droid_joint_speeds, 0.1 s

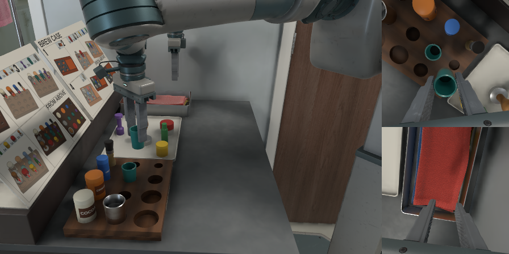R joints 78 -12 -87 34 79 -83 -3, 732 103 143, 0 0 -100, 75 -66 0, 39. L joints 33 91 -55 125 77 -71 -50, 373 508 146, 0 0 -100, 100 7 0, 40. Torso joints 795. Base. Camera -319 894 571, 68 -57 -46, -64 -77 1

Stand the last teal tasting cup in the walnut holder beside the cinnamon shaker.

[0.00, 0.00, 0.00, 0.00, 0.00, 0.00, 0.00, 0.70, -0.17, 0.50, -0.30, -0.09, 0.18, 0.63, -0.46, 0.72, 0.000, 0.000, 0.000, 0.00]
